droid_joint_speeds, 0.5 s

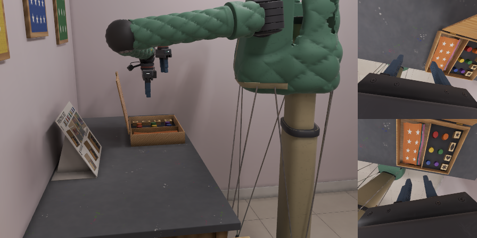R joints 73 77 -80 131 86 -88 16, 551 -387 393, -5 2 -100, 59 -80 -5, 31. L joints 84 22 -100 115 -101 81 -72, 597 -87 313, 0 -1 -100, 24 -97 1, 71. Torso joints 897. Base. Camera 280 1697 635, 9 -97 -24, -100 -9 -1

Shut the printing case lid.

[0.16, -0.22, 0.02, -0.32, 0.16, -0.20, -0.78, 0.72, 0.00, 0.31, -0.05, 0.35, -0.08, -0.01, 0.05, 0.28, -0.001, 0.000, 0.000, 0.000]
